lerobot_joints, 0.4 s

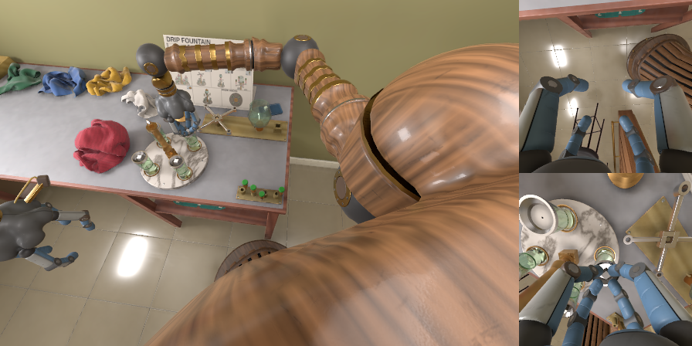R joints 31 79 -90 95 -101 91 15, 699 -78 992, 0 0 -100, -65 -76 0, 21, tips 0 -20 179, 20 0 179, 0 20 179, -20 0 179. L joints 81 92 -95 137 -92 84 -34, 459 360 1050, 0 0 -100, 0 -100 0, 90, tips 0 55 179, 55 0 179, 0 -55 179, -55 0 179. Torso joints 384. Base. Camera 90 -33 1609, 39 -26 -88, -55 -83 0
{"right_j1.pos": 31.2, "right_j2.pos": 79.0, "right_j3.pos": -89.7, "right_j4.pos": 95.3, "right_j5.pos": -100.9, "right_j6.pos": 91.2, "right_j7.pos": 14.5, "right_grip.pos": 11, "right_thumb_x.pos": 0.0, "right_thumb_y.pos": -19.8, "right_thumb_z.pos": 178.8, "right_index_x.pos": 20.0, "right_index_y.pos": -0.2, "right_index_z.pos": 179.1, "right_middle_x.pos": 0.0, "right_middle_y.pos": 20.5, "right_middle_z.pos": 178.8, "right_ring_x.pos": -20.3, "right_ring_y.pos": -0.2, "right_ring_z.pos": 178.8, "left_j1.pos": 81.0, "left_j2.pos": 92.4, "left_j3.pos": -95.5, "left_j4.pos": 137.0, "left_j5.pos": -92.5, "left_j6.pos": 84.5, "left_j7.pos": -34.0, "left_grip.pos": 46, "left_thumb_x.pos": 0.0, "left_thumb_y.pos": 54.7, "left_thumb_z.pos": 179.2, "left_index_x.pos": 54.7, "left_index_y.pos": 0.0, "left_index_z.pos": 178.7, "left_middle_x.pos": 0.0, "left_middle_y.pos": -54.7, "left_middle_z.pos": 178.7, "left_ring_x.pos": -54.7, "left_ring_y.pos": 0.0, "left_ring_z.pos": 178.7, "t1.pos": 383.5, "forward.pos": 0.0, "left.pos": 0.0, "turn_left.pos": 0.0}

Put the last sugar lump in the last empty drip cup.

{"right_j1.pos": 31.2, "right_j2.pos": 80.0, "right_j3.pos": -88.8, "right_j4.pos": 95.5, "right_j5.pos": -99.7, "right_j6.pos": 92.0, "right_j7.pos": 14.4, "right_grip.pos": 11, "right_thumb_x.pos": 0.0, "right_thumb_y.pos": -20.5, "right_thumb_z.pos": 178.8, "right_index_x.pos": 19.5, "right_index_y.pos": -0.2, "right_index_z.pos": 179.1, "right_middle_x.pos": 0.0, "right_middle_y.pos": 21.0, "right_middle_z.pos": 178.8, "right_ring_x.pos": -20.5, "right_ring_y.pos": -0.2, "right_ring_z.pos": 178.8, "left_j1.pos": 81.1, "left_j2.pos": 92.4, "left_j3.pos": -95.5, "left_j4.pos": 137.0, "left_j5.pos": -92.5, "left_j6.pos": 84.5, "left_j7.pos": -34.0, "left_grip.pos": 46, "left_thumb_x.pos": 0.0, "left_thumb_y.pos": 54.9, "left_thumb_z.pos": 179.2, "left_index_x.pos": 54.3, "left_index_y.pos": 0.0, "left_index_z.pos": 179.3, "left_middle_x.pos": 0.0, "left_middle_y.pos": -54.3, "left_middle_z.pos": 179.4, "left_ring_x.pos": -54.3, "left_ring_y.pos": 0.0, "left_ring_z.pos": 179.3, "t1.pos": 383.6, "forward.pos": 0.1, "left.pos": -0.1, "turn_left.pos": 0.0}
